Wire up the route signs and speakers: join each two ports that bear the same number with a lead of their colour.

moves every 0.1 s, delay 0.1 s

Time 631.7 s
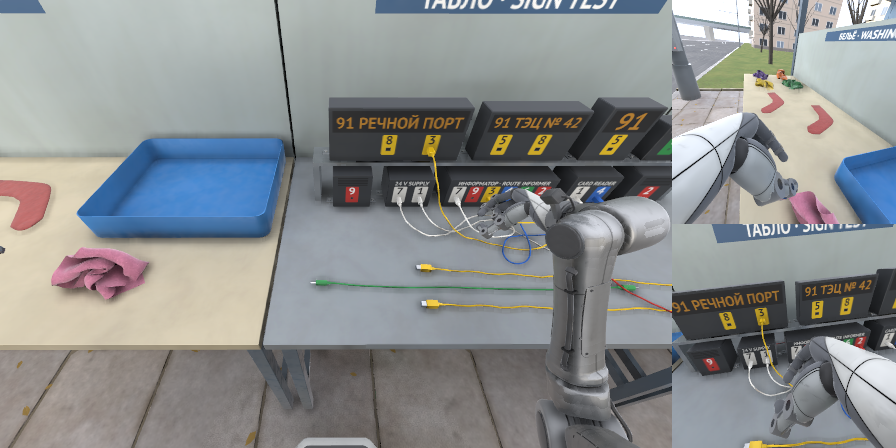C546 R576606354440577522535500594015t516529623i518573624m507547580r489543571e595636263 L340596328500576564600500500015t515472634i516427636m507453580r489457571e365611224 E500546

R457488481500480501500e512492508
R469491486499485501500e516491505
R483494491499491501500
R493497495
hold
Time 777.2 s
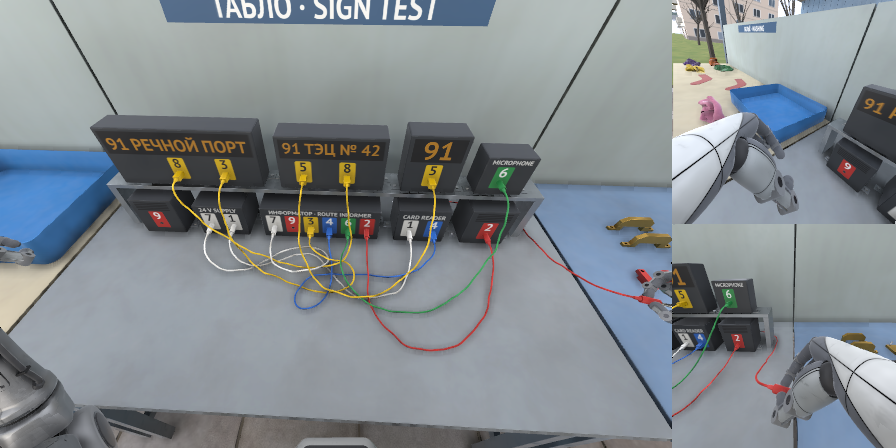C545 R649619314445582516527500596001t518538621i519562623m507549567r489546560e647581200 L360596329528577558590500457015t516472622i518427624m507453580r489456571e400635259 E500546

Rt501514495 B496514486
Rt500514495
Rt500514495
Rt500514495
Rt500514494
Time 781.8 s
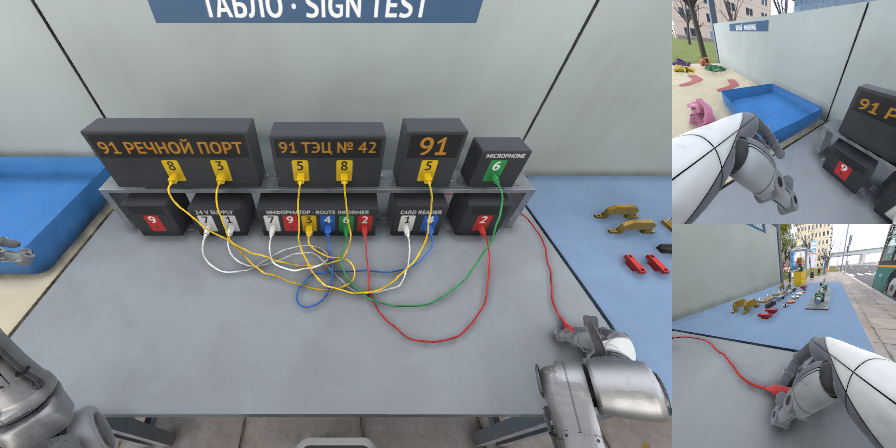C546 R630651312496579561600500506003t517537622i521563624m507550566r489547559e582639199 L360596328528577558590500457015t516472622i518427624m507453580r489456571e398634259 E500546

Ri499501499
Rt500497499i499504499m500499501r500499501
Rt499493500i499509500m500498505r500498505
Rt499492500i498508500m500500507r500497508
Rt499496501i498504500m500499509r500498508
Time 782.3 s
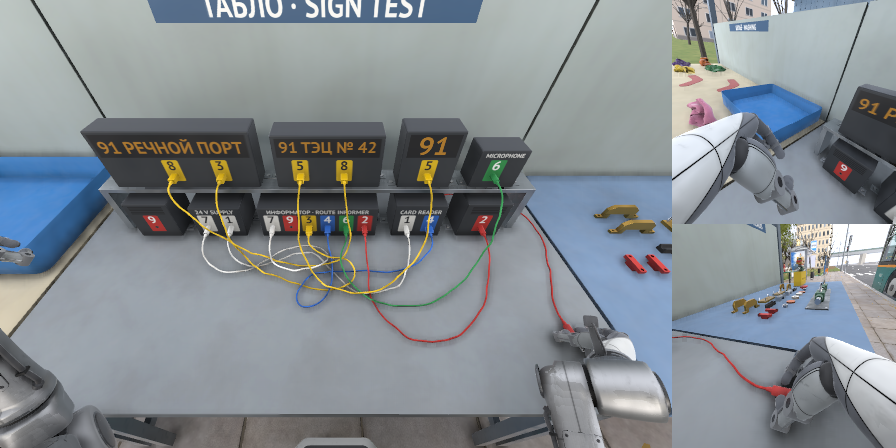C546 R630651312496579561600500506010t517532621i520570624m507548569r489546561e582639199 L360596328528577558590500457015t516472622i518427624m507453580r489456571e398634259 E500546

Rm500498508r500499506
Rm500498507r500499505
hold
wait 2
Rt500501500
R502501500
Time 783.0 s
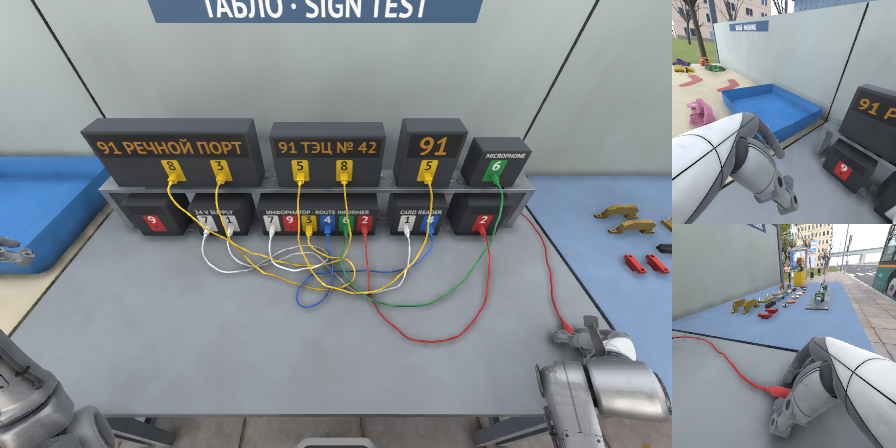C546 R630651312496579561600500506013t516530622i518572623m507546580r489543571e582639199 L360596328528577558590500457015t516472622i518427624m507453580r489456571e398634259 E500546

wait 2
Rt500500501
hold
R500499499
R500491499
R501482499500499500500
R502480499500492500500
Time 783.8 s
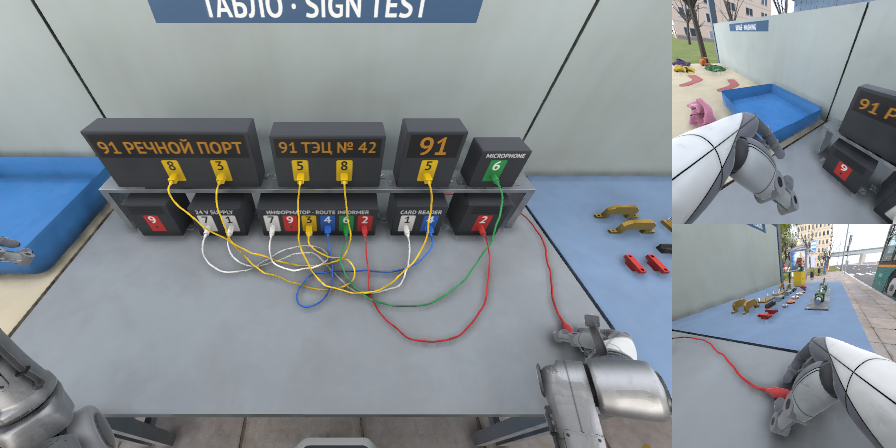C546 R631650312496579561600500506012t516531623i518572623m507546580r489543571e582639199 L360596328528577558590500457015t516472622i518427624m507453580r489456571e398634259 E500546

R503484498500484500500t500500499
R505488498500474500500e552465469
R505492497500466500500e566447462
R505493497500462501500
R505493497500461501500
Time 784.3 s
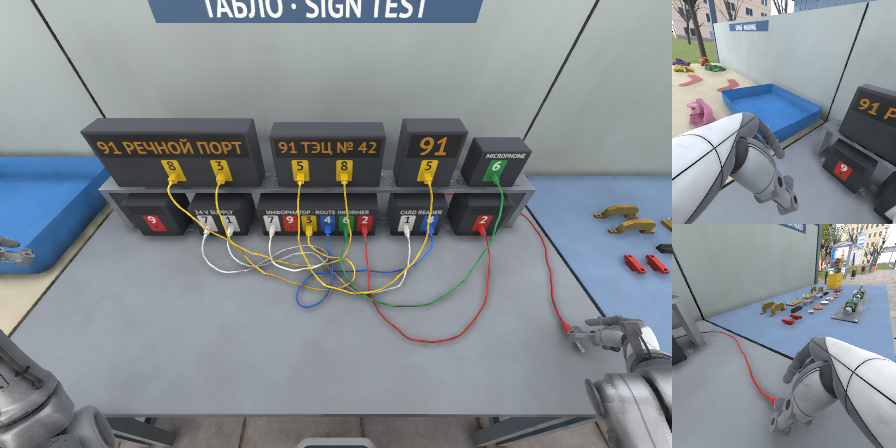C546 R631643312476579556591500541012t516531622i518572623m507546580r489543571e603625189 L360596328528577558590500457015t516472622i518427624m507453580r489456571e398635259 E500546

R505493498501463501500
R504493498501465501500e569405508
R504493499501469500500e559407523
R503494499500475500500e547414534
R504496500500480500500e530441532
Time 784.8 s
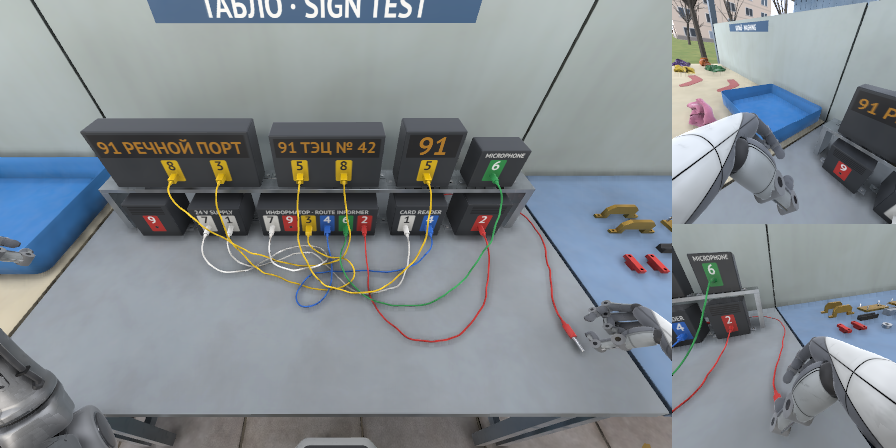C546 R631640310446579529548500588012t516531622i518572623m507546580r489543571e639580187 L360595329528577558590500457015t516472622i518427624m507453580r489456571e398635259 E500546

R503496500500481500500e512487522
R502495501500474500500e502523519
R500495501499466500500
R499496505500461501500
R499499509499460501500
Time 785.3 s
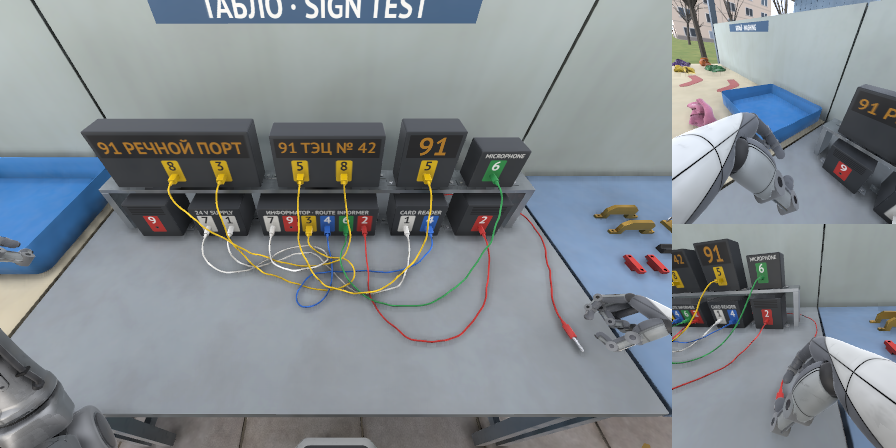C546 R632639310439579502504500600012t516530622i518572623m507546580r489543571e647574201 L360596328528577558590500457015t516472622i518427624m507453580r489456571e398635259 E500546

R499501512499460501500
R499502513499460501500
R498503512499460500500
R497504512499460500500
R497504511498463500500
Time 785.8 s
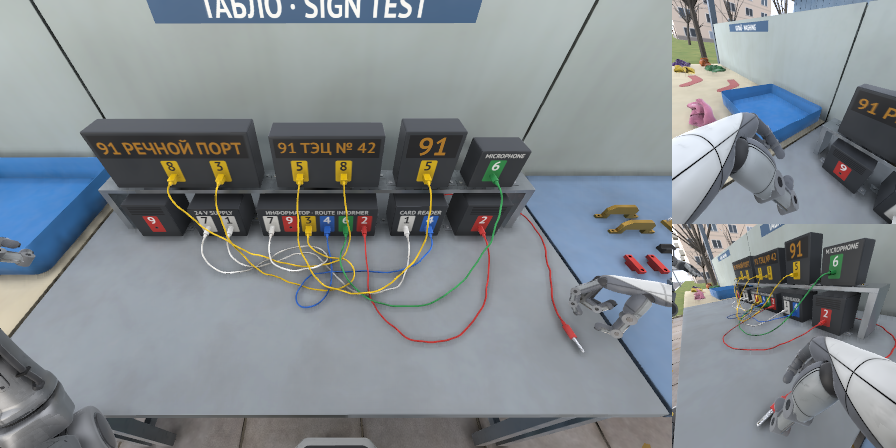C546 R632640313451578461437499578012t516530622i518572623m507546580r489543571e649585234 L360596328528577558590500457015t516472622i518427624m507453580r489456571e398635259 E500546

R496503511498466499500e489501562
R497502508499473499500e493491548
R498501505499481499500e495488534
R499500501499490499500
hold
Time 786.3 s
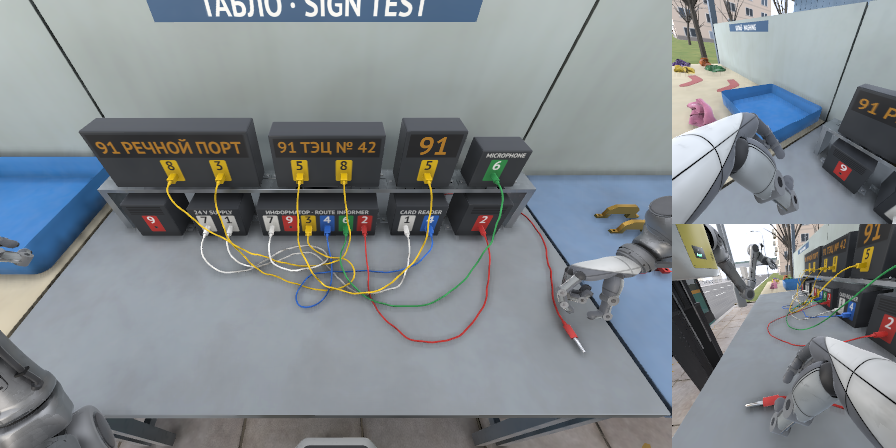C546 R632641317477577440406499534012t516530622i518572623m507546580r489543571e645584261 L360595328528577558590500457015t516472622i518427624m507453580r489456571e398634258 E500546

hold
hold
hold
hold
hold
R498498499
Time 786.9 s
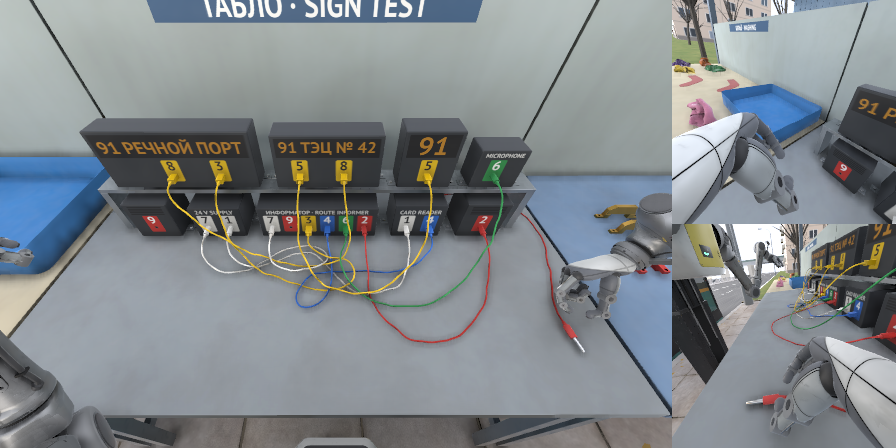C546 R632641318480576439405500532012t516530622i518572623m507546580r489543571e645584263 L360595328528577558590500457015t516472622i518427624m507453580r489456571e398634258 E500546

hold
hold
hold
R495506494e502497498
R492513489e503496492
R492517487e502501492
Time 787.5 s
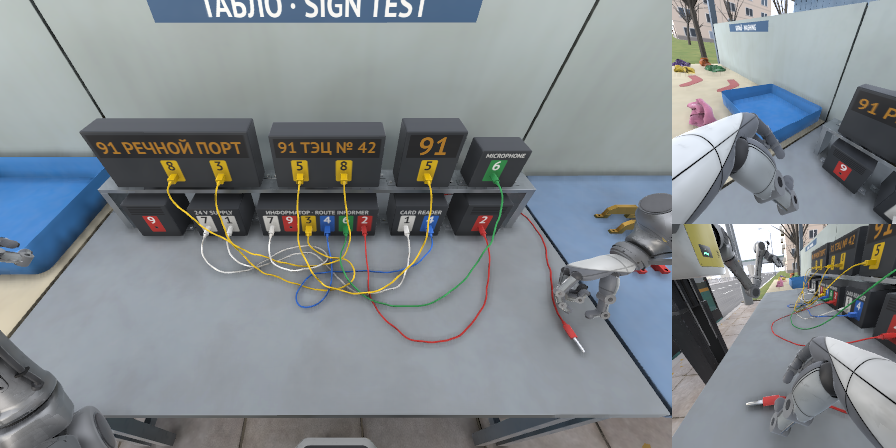C546 R631642317480576439405500532012t516530622i518572623m507546580r489543571e645583262 L360595328528577558590500457015t516472622i518427624m507453580r489456571e398634258 E500546

R494517489501501501500e500506493
R496516492
R498513494
R499507497
hold
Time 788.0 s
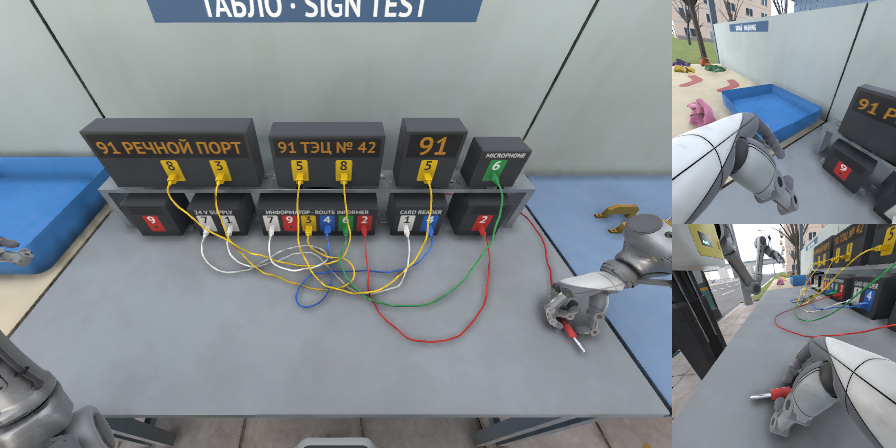C546 R629651312479576439405499532012t516531621i518572623m507546580r489543571e645585259 L360595328528577558590500457015t516472622i518427624m507453580r489456571e398634259 E500546

Rt500502501i500497500
Rt500503501i500496500
Ri500496500
Rt500504501i500496501
Ri500496501
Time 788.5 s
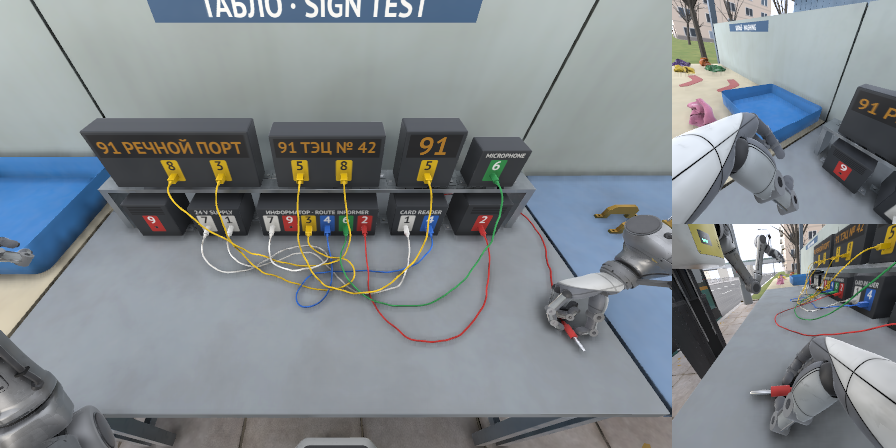C546 R629651312479577439405500532009t517532622i518568623m507546580r489543571e646585259 L360595328528577558590500457015t516472622i518427624m507453580r489456571e398634259 E500546

Rt501504500i501495500
Rt501504500i501495500
Rt501504500i501495500
Rt500504499i500495498
Rt501513496i502487493m500500498r500501498
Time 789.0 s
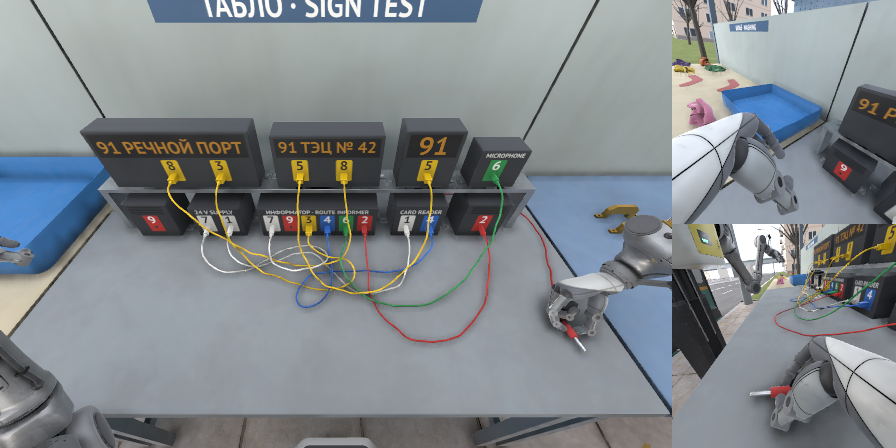C546 R629651313479577439405500532003t517536622i519563624m507546580r489543571e646585259 L360595328528577558590500457015t516472622i518427624m507453580r489456571e398634259 E500546

Rt502522492i504479488m500500496r500500497
Rt502523491i504479487r500500497
Rt502522491i504480488m500500497r500500497
Rt502522491m500500497r500500497
Rt502522491m500500497r500500497
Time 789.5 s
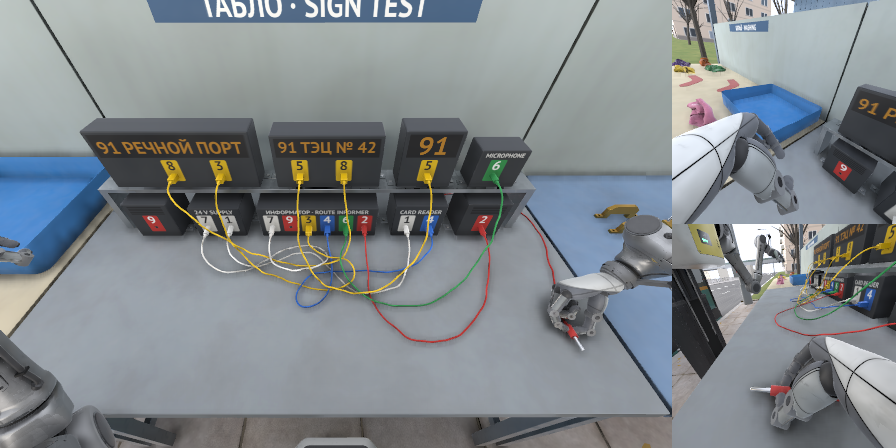C546 R629651312479577439405500532000t517537621i520561623m507547576r489543567e646585259 L360595328528577558590500457015t516472622i518427624m507453580r489456571e398634259 E500546

Rt502522491m500500497r500501497
Rt502522491m500500497r500501497
Rt502522491m500500497r500501497
Rt502522491m500500497
Rt502522491m500501498r500501498
Rt502522491m500501498
Rt502522491m500502499r500502499
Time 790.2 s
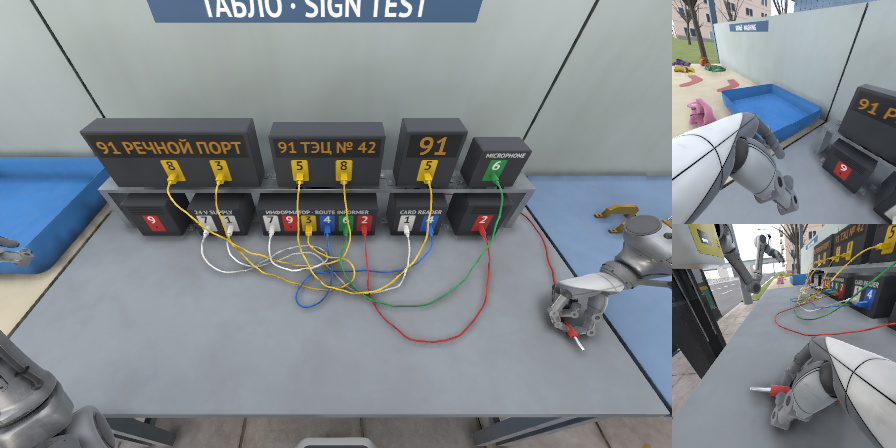C546 R629651312479577439405500532001t517537621i520561622m507548568r489546561e646585259 L360595328528577558590500457015t516472622i518427624m507453580r489456571e398634259 E500546

Rt502522491
Rt502522491
Rt502522491
Rt502522491
R499496499500504500500t502522491
R500489498500509500500t502522491
R501479497500516500500t502521492i503481489
R502471497500521500500t501515495i502486493m500500499r500500499
